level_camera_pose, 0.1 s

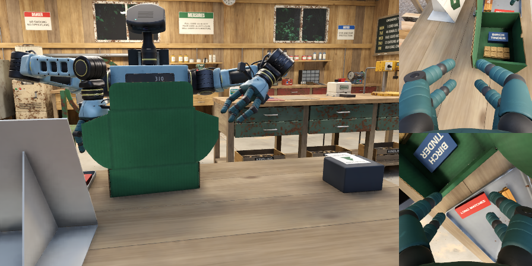R -299 204 865, 2 100 0, -44 1 -90, 67, tips 19 -42 131, 19 42 131, -19 42 131, -19 -41 131. L 93 118 861, -68 64 -36, -39 11 91, 29, tips 18 23 131, 19 -23 131, -19 -23 131, -19 23 131. Base. Camera 334, 0 20 98, 100 1 0
R425551466502600500456501410067t500500500i500500500m500500500r500500500 L523529465432564464461511591029t500500500i500500500m500500500r500500500 B500500500

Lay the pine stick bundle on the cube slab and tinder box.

R414554459501600500476500403067t500499500m500501500r500499500 L523529465433564464461511591030i500499500m500499500
